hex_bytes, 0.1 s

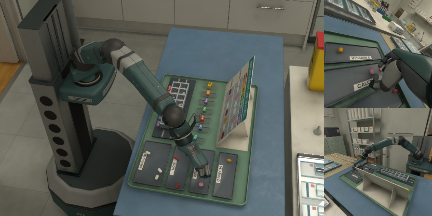R 95 1244 932, 10 99 4, 50 -1 -87, 14, tips 17 27 106, 17 67 108, 6 43 74. Base. Camera 1275, -2 70 71, 100 3 0

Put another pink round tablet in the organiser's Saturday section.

800800800800800800DB1800800800800800800800800800800800800
